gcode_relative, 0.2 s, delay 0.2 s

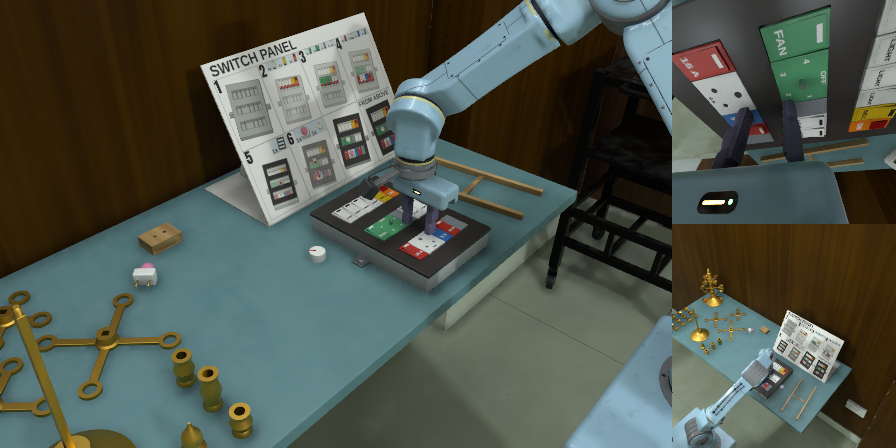R 575 14 873, -1 1 -100, 100 -1 -1, 37. Camera 52 750 1475, 57 -60 -57, -73 -69 0

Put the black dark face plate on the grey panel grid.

G91 G1 X12.9 Y0.4 Z5.1 A0.0 B0.0 C0.0 S63.8
